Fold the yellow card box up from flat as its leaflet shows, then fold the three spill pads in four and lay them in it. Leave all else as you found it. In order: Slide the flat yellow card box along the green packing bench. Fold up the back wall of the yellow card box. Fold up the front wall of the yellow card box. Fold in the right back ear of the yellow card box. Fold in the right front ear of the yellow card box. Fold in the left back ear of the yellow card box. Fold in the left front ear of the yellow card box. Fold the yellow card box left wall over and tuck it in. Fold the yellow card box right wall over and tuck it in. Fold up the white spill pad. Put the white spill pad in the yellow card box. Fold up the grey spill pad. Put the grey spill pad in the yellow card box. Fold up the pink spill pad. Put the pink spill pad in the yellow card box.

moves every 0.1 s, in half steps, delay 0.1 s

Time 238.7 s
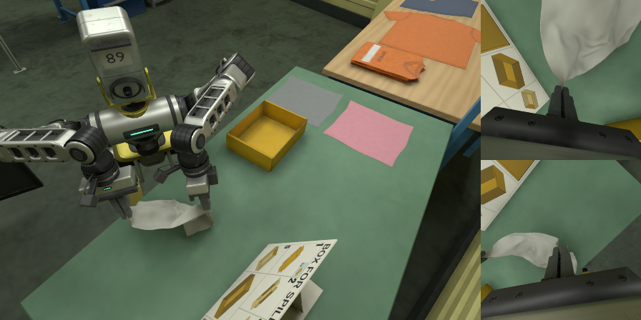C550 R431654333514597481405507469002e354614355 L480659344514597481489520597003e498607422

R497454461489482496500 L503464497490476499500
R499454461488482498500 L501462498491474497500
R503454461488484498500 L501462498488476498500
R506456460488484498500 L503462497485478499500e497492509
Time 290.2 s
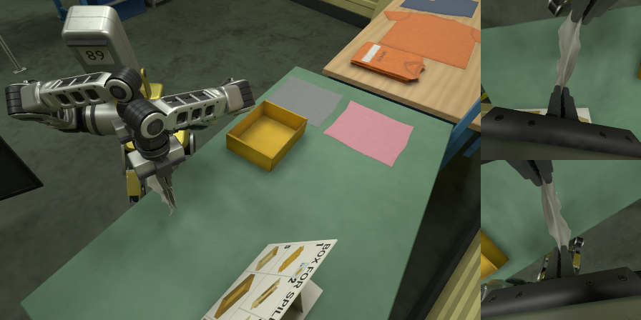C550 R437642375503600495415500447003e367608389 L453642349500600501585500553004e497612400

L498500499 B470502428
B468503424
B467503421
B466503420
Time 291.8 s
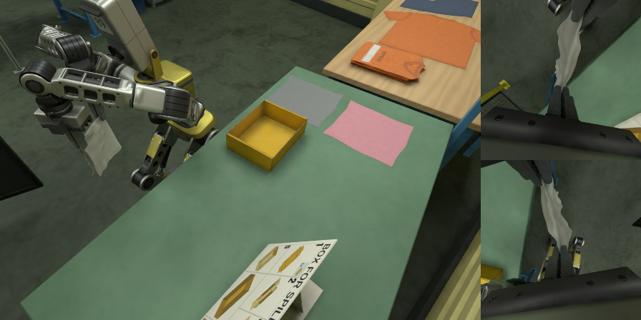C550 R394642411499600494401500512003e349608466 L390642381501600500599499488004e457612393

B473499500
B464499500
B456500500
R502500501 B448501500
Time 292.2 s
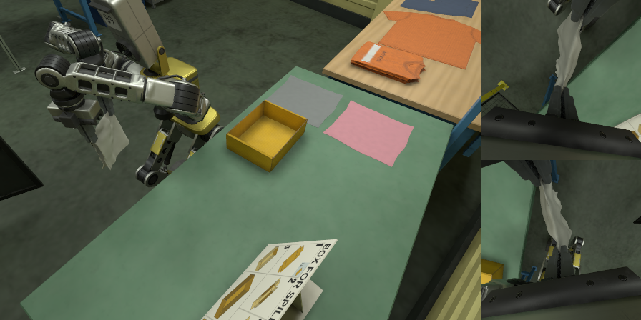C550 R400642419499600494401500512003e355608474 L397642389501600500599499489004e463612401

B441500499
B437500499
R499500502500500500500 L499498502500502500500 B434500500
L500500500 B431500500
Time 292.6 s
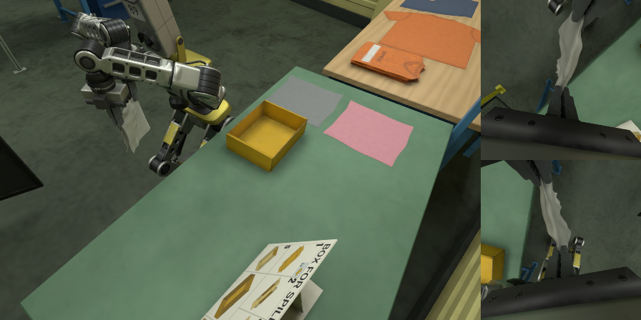C550 R415642438499600494401500512003e369608493 L411642409500600500599499489004e478612420

B430500500
B431500500
B434500500
B437500500
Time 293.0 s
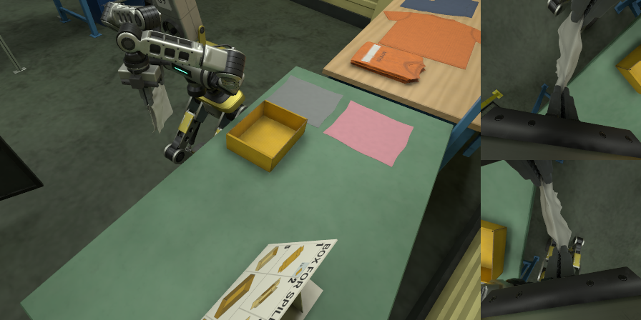C550 R432642462499600494401500512003e387608517 L429642433500600500599500488004e495612444

B442500500
B448500500
B455500500
B463500500
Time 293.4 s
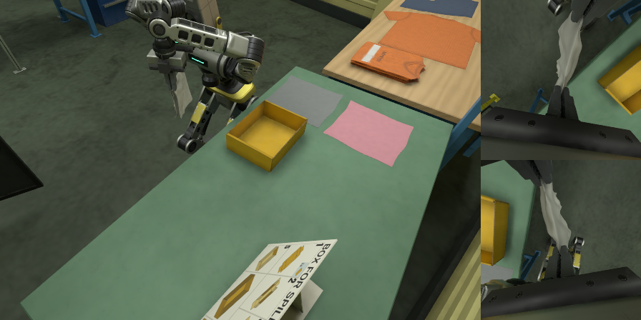C550 R448642483499600494401500512003e402608537 L444642453500600500599500488004e510612464

B472500500
B482500500
B492500500
B500500503
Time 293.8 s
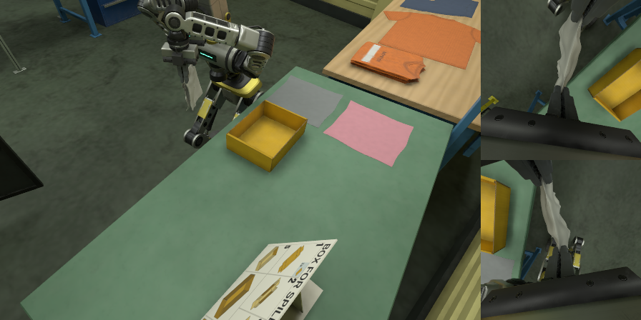C550 R455642493499600494401499512003e410608548 L452642464500600500599500488004e518612475

B504500511
B505500521
B507500531
L503500499 B509500539
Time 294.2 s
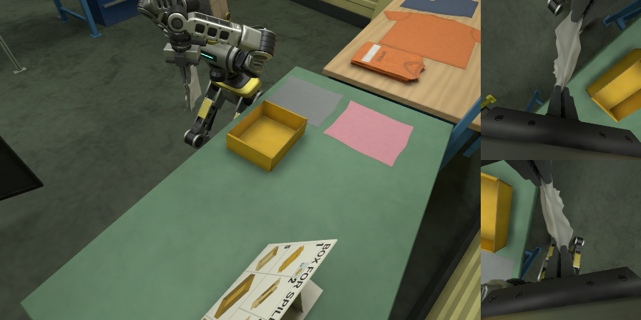C550 R457642491499600494400500509003e410608545 L454642462501600500600499491004e521612475

B512501548
R502500501 B513501555
B515501562
B517501568
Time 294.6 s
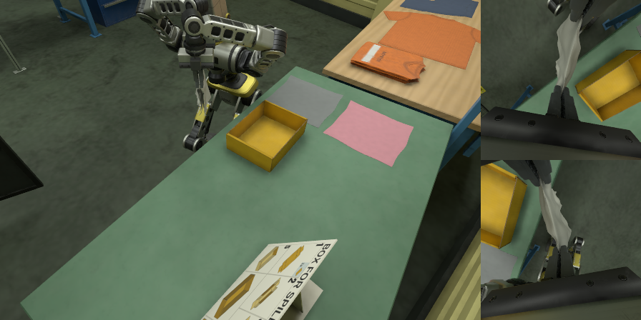C550 R466642485500600494400500495003e412608532 L468642455500600500600500504004e531612478

L500500500500498500500 B518501573
R501500498 L503500499 B519501577
B519502580
R502500501500498500500 B520502582
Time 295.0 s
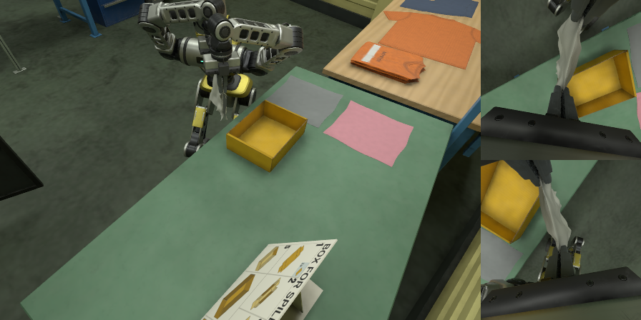C550 R481642478501600494403500474003e419608512 L489642449500600500597500526004e546612484

B520502583
B520501583
B520501581
B519501578
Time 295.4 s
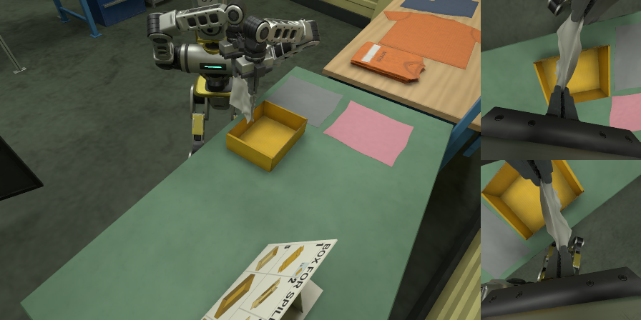C550 R500642474503600494413500450003e432608491 L515642448500600500587500549004e562612496

B518501574
B517501569
B516501563
R498500499 B514501557
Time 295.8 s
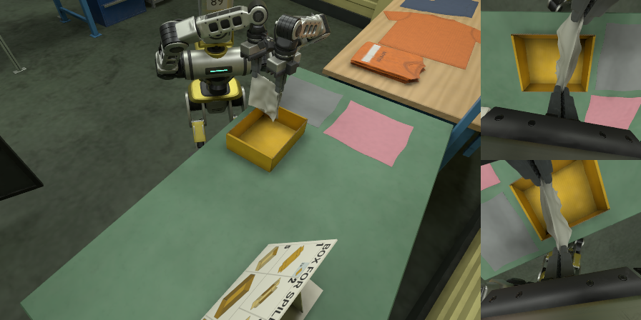C550 R518642474504600495426499432003e447608476 L538642452500600500574500567004e573612510

B512501550
L498500499 B510500541
B508500532
B506500523
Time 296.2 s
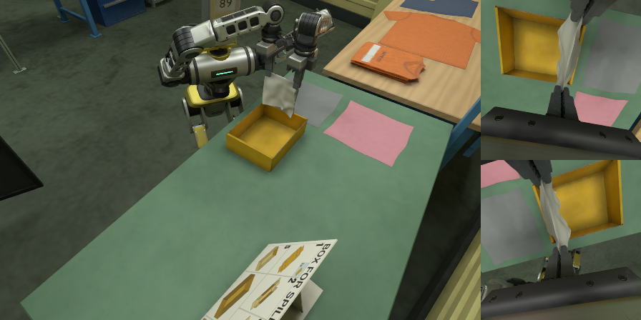C550 R529642476504600496437499422003e459608467 L553642458500600500563500578004e578612520

B504500514
R498500499500502500500 L499498497
hold
hold
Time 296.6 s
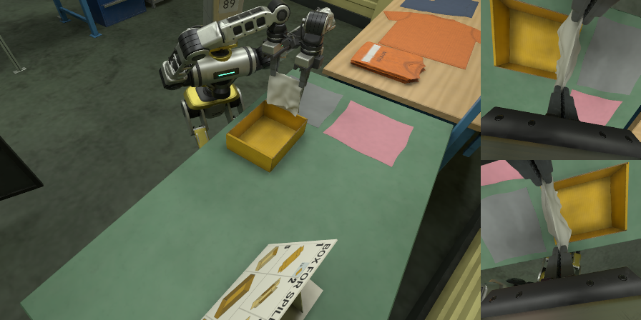C550 R533642477505600496441500419003e463608465 L557642459500600500559500581004e580612523

hold
R500500500500500500500
hold
hold
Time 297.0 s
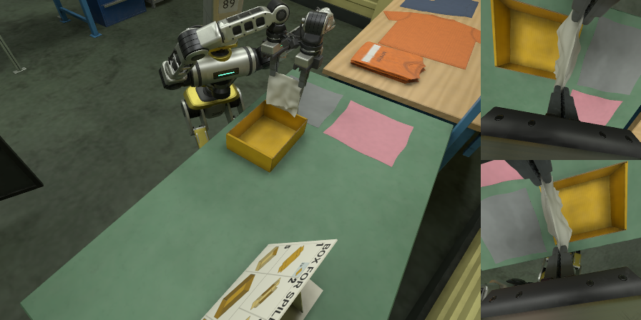C550 R532642477505600496440500420003e462608465 L556642459500600500559500580004e579612523

hold
hold
hold
hold
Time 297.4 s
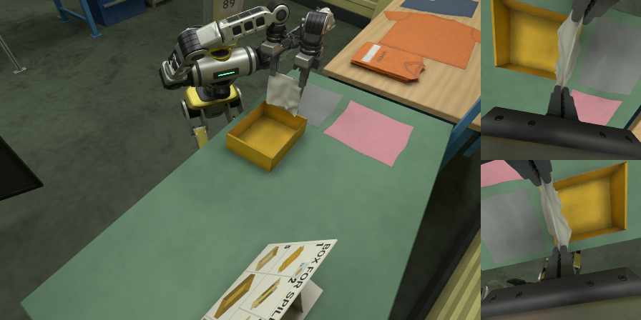C550 R532642477505600496440500420003e462608465 L556642459500600500559500580004e579612523

hold
hold
hold
hold
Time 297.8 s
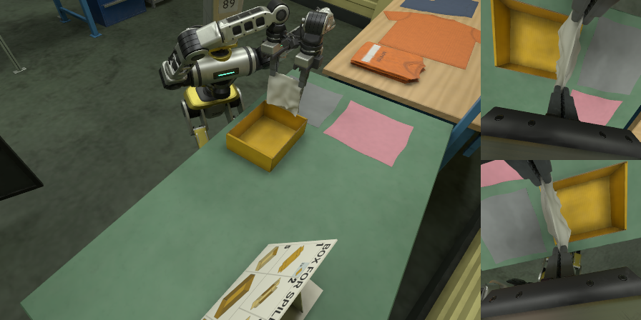C550 R532642477505600496440500420003e462608465 L557642459500600500559500580004e579612523

hold
hold
hold
hold
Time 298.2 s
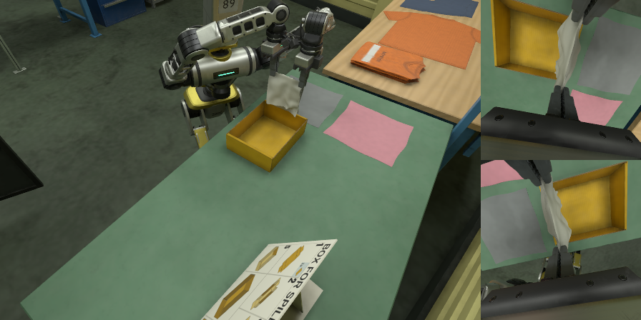C550 R532642477505600496440500420003e462608465 L557642459500600500559500580004e579612523

R498504499 L498504499
R494528494 L494528492
R490556486501500498500 L490556486
R492570487 L492572487500500500500
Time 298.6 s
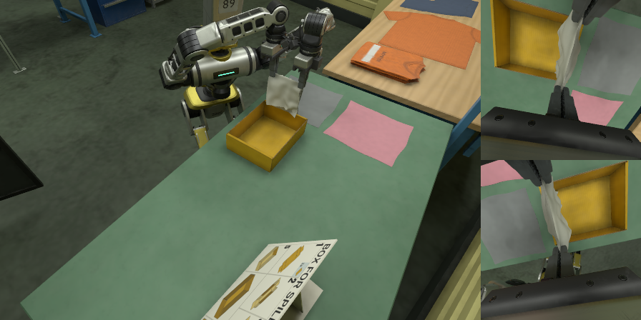C550 R532644477505600496440499420003e462609464 L556644459500600500559500580004e580613522

R495568496 L498570495
R499562502 L500562500
R498556499e496510486 L498554499
R496544494 L498544495
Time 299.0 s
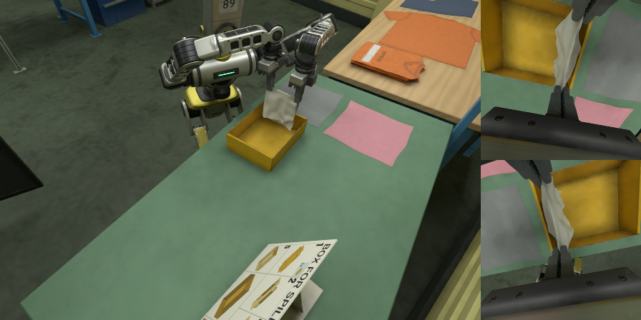C550 R531659475506600496440500420003e459613457 L555659457500600500560500580004e584617522

R493534491503500499500 L494536492501500498500
R491532488503500497500 L492532487503500497500
R487532483503498497500 L487532483
R484534479503498497500 L484534479503500497500
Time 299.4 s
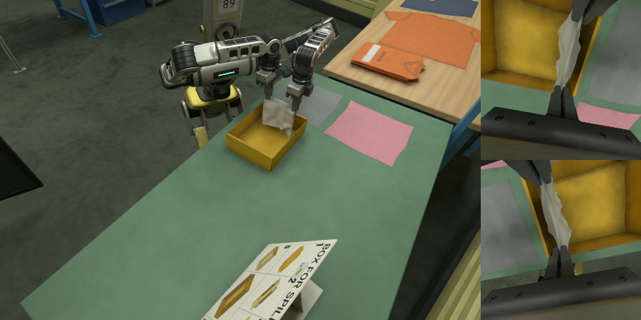C550 R530667473507600497440502420003e457615453 L554667456501600501560498580004e585620519

R481538476 L483538475
R478540471503500499500 L479540469503500499500
R476540466504500499500 L476540466503498499500e476506460
R472542465505500498500 L474542465503498497500e470506458
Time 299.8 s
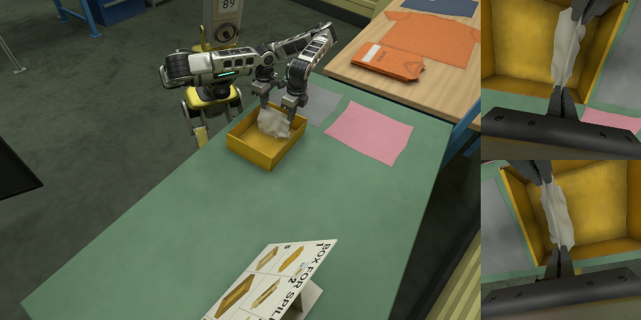C550 R526675468509600499440504420003e452619447 L550675450503600504560496580004e582622512

R472542465 L473542463503500497500
R471544462503498499500e464520477 L473546463
R472546460503498499500 L472546460501500498500
R471544462503500497500 L473544463503500497500
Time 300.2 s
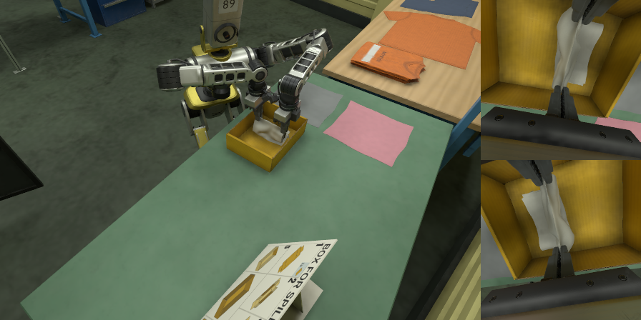C550 R520684461510599502441508420003e445625442 L544685443504600506560493580004e576624503

R472542465 L473542463503500497500
R477538469503500499500 L478538467
R478534471503500499500 L480534472501500496500
R483526477503498497500 L483526477503500497500
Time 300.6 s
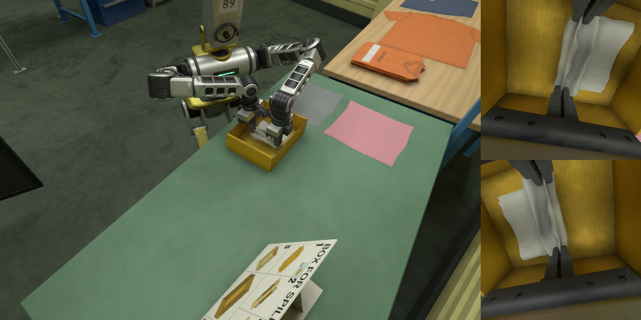C550 R514694453512599504441510420003e438630437 L538694435506599508560490580004e569629493

R485518482503498497500 L485518482
R491510488503500499500 L491512488503498499500
R494508492503500499500 L494510494503500497500
R498504495503500499500 L497510497503500499500
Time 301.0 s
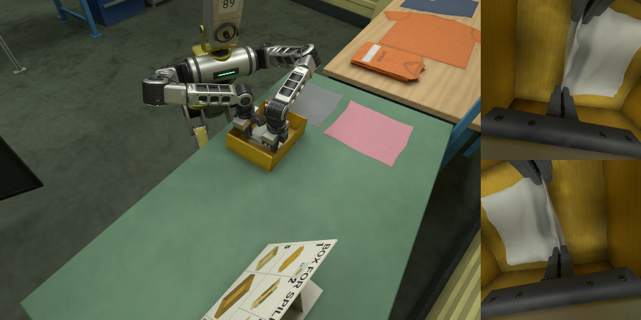C550 R511698449513599506442513420003e433634435 L535697431508599510559487580004e564632489

hold
hold
hold
R499500497500500500513 L499506497500500500512
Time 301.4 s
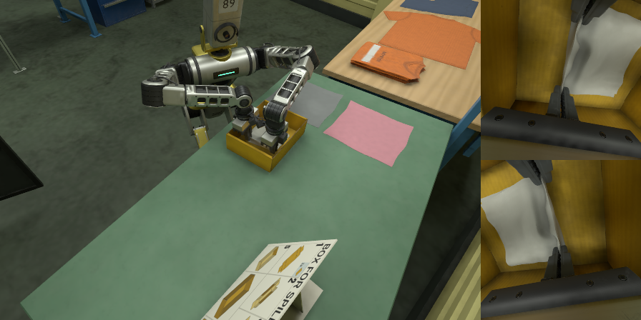C550 R511698448514599507441514420003e432635435 L535697430509599511559486579004e563633488

R496498494500500500521 L498506495500500500520
R493498491 L494504492
R491494488 L491494488
R487492483499500502500 L486490485497500501500
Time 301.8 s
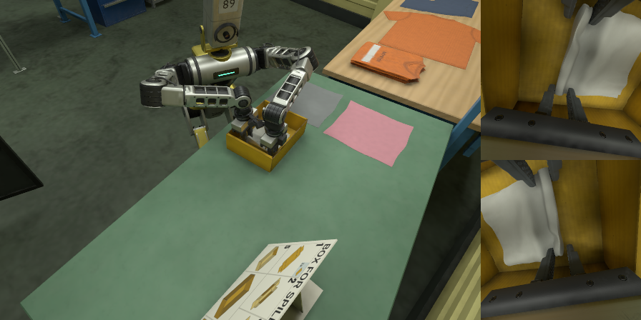C550 R510698447514599507441514420024e431635435 L534698429509599511559486579024e561633487

R485488478497500503504 L483488481497500503504
R486476480494500504500 L486476480494500504500
R488464485492500506504e496474511 L489464483492500506504
R494446492492500506500e503464516 L493444491492500506500
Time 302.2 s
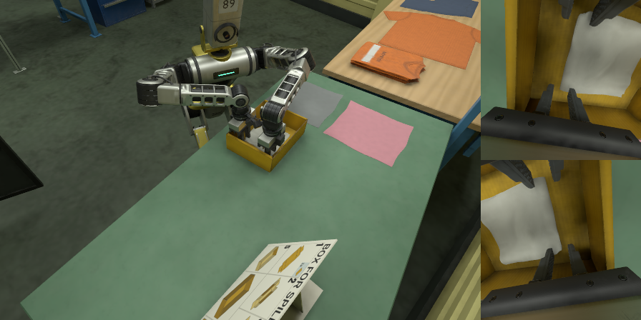C550 R507694443512599504441510420032e429634435 L531694425506599508559490580032e558633485

R499430497494500506508e508462520 L498430499494500506508
R503422503494502506500e512460521 L503420503492500506500
R506422508492502506506e515462522 L506422506492500506506
R507430511494500504500e515466522 L507432509494500504500
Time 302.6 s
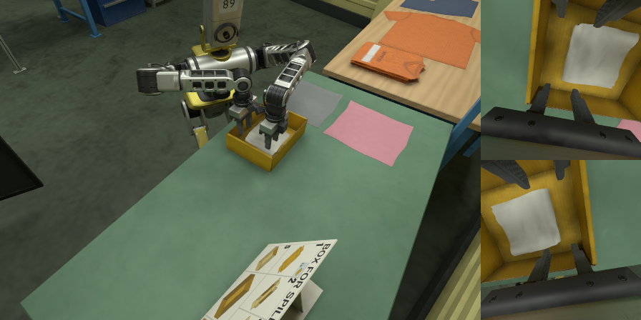C550 R507679443508600499440504420046e430626439 L531679425502600502560497580046e559628489

R507446511497500503500 L507448511497500503500
R504470506497500501500 L504470506
L501490503
hold
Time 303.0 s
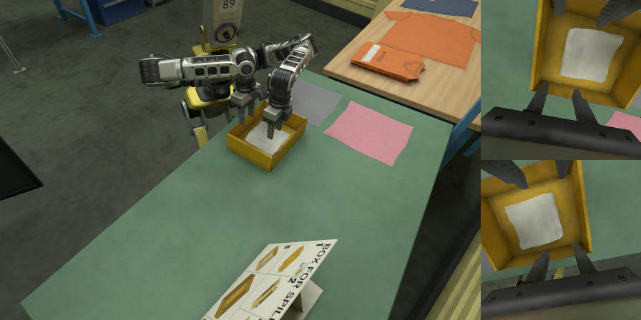C550 R508669444506600496440500420046e433620443 L532669426500600500560500580046e560623492

hold
L500500500
B500500506
B500500516
B500500527
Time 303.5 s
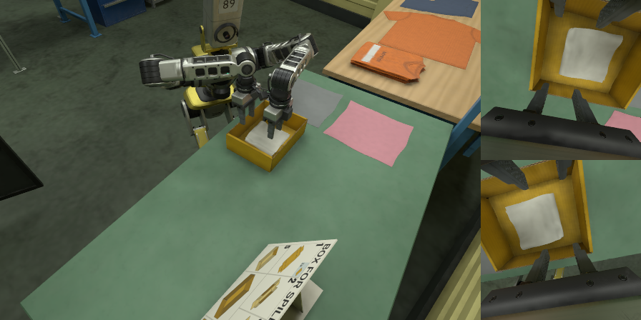C550 R509669445506600496441500419046e433620442 L533669427500600500559500581046e560623493

R502500501 L502500501 B500500538
R502500501 L502500501 B500500548
B500500557
R502500501 L502500501 B500500565
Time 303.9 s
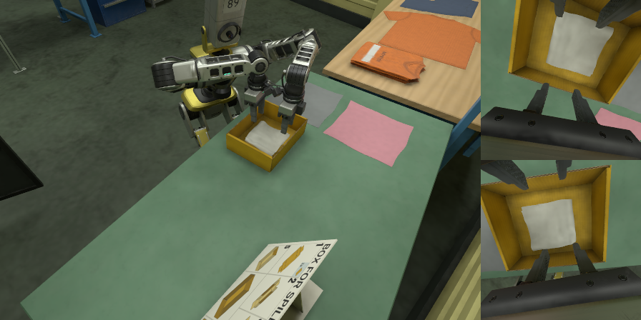C550 R520669449506600497451500413046e444620438 L546669435500600500549500587046e565623502

B500500571
B500500576
B500500579
L499500502 B500500580
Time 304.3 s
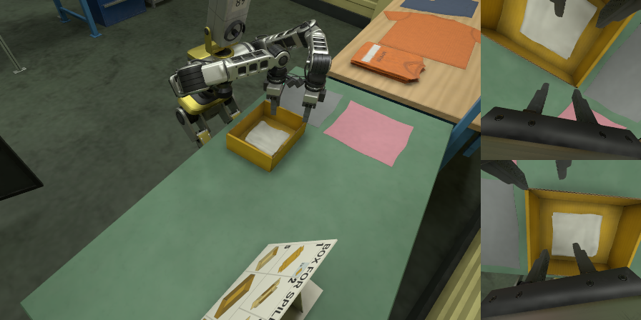C550 R538670461507600498471500404046e465620434 L567669453500600500529500596046e570623521

B500500579
B500500577
B500500574
B500500568
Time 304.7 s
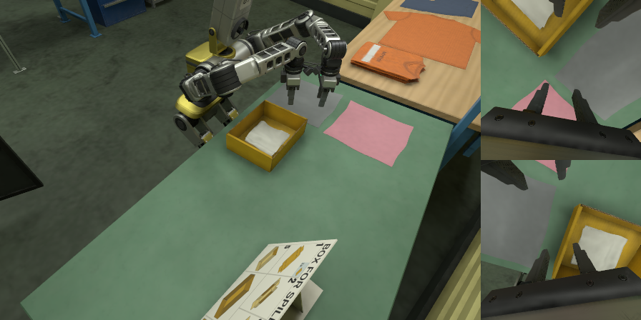C550 R554670478507600500494500400046e490620435 L584670477500600500506500600046e571623544

B500500561
B500500553
L501500498 B500500544
B500500533
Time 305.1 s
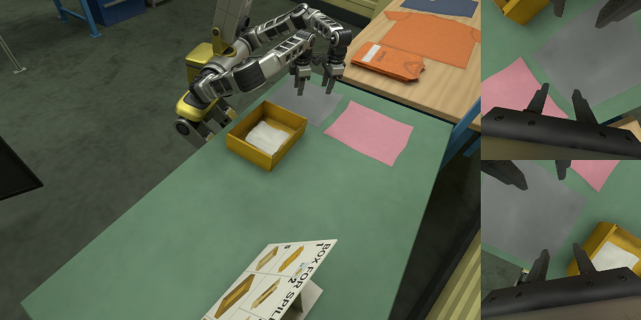C550 R563669493507600501512500401046e508620439 L593669497500600500488500599046e568623562

L499500497 B500500522
R499500497 B500500511
L499500497
hold
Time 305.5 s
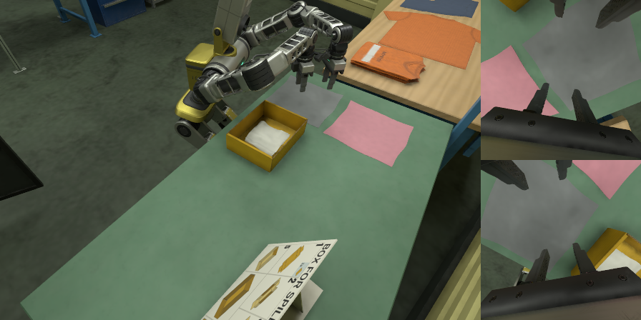C550 R565669498507600501518500402046e515620442 L595669503500600500482500598046e566623568

hold
hold
R493500502500514500500 L505500521500514500500
R488500504501526503500 L512500544500526500500
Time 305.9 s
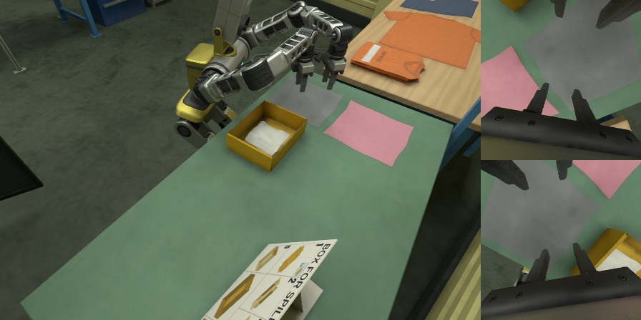C550 R565670497507600501517500401046e515620442 L595670503500600500484500599046e566623568

R485500507501532503500 L515498554500532500500
R485500505501532503500 L516500552500532500500
R486500504499532502500 L514500550500532500500
R486500504499532502500 L514500550500532500500
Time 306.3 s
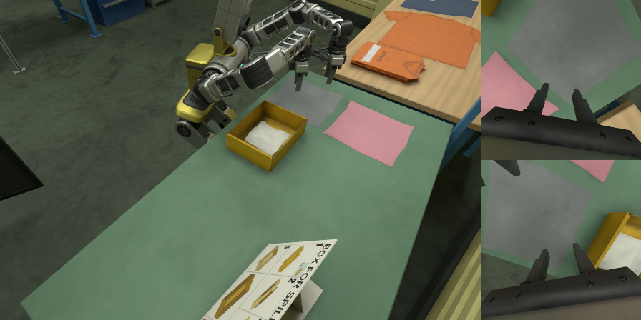C550 R562669498506600501493501400046e514619442 L598669514500600500507500600046e568624578

R488500504501530503500 L512500549500532500500
R488500504501530503500e490486505 L511500546500530500500
R488500504501532503500e489484507 L511500542500530500500
R489500502501532503500e490486505 L509500539502532501500
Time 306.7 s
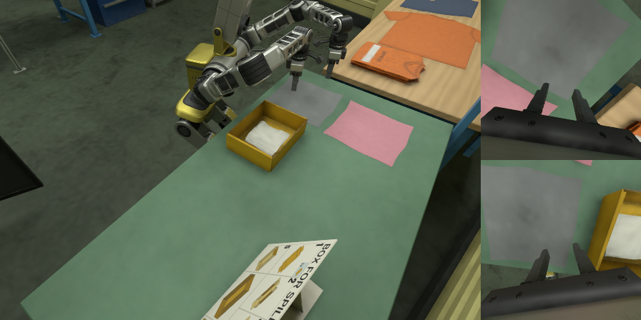C550 R559669499504600500470501404046e512616443 L601669524500600500530500595046e570625588

R491500501501532503500 L508500537502532501500
R491500501499532502500 L506500536500532500500
R491500501499530502500 L505500534500530500500
R494500500501530503500 L505500529500530500500
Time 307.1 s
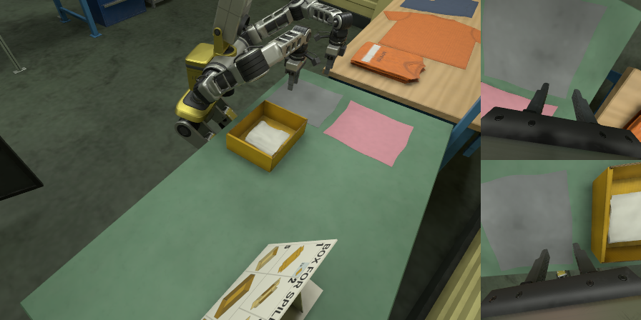C550 R557669500502600499448501414046e511614444 L602669532500600500552500586046e570626595

R496500499501532503500 L504500525500532500500
R496500499501532503500 L501500522500532500500
R496500501502532501500 L498500518500532500500
R496500499500532500503 L497500514500532500503
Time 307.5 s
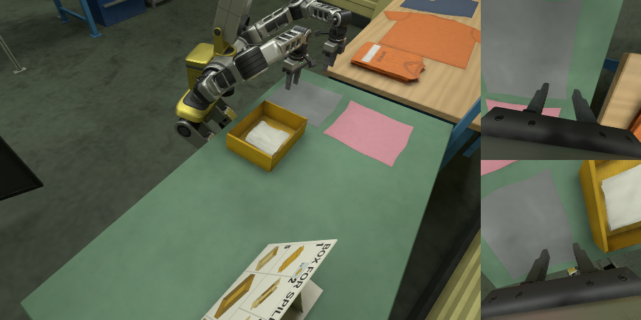C550 R556670500500600500430500429046e510612445 L603669537500600500570500571046e570628600

R499500497500530500500e489488507 L497502509500530500500
R499500496500530500500 L495502509500530500500
R500500494500532500500 L493500508500532500500
R502500494500532500500 L493500508500532500500e497498508
